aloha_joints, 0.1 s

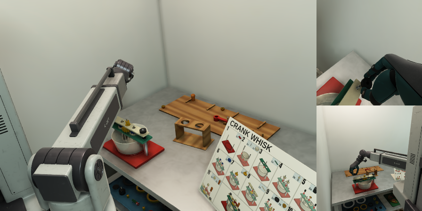R joints -47 95 84 32 -76 -61, 384 519 1044, 0 0 -100, -27 96 0, 22, tips 15 27 122, 23 63 123, 7 65 123, -8 29 64, -17 31 56. Torso joints 696. Base. Camera -40 -710 1701, 42 78 -47, 84 -52 -11
[-0.828, 1.657, 0.084, 0.558, -1.320, -1.061, 0.23, 0.015, 0.027, 0.122, 0.023, 0.063, 0.123, 0.007, 0.065, 0.123, -0.008, 0.029, 0.064, -0.017, 0.031, 0.056, 0.696, 0.000, 0.000, 0.000]

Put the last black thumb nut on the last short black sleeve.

[-0.828, 1.648, 0.082, 0.559, -1.311, -1.066, 0.07, 0.016, 0.041, 0.118, 0.022, 0.057, 0.122, 0.006, 0.059, 0.121, -0.008, 0.029, 0.063, -0.016, 0.031, 0.058, 0.696, 0.000, 0.000, 0.000]
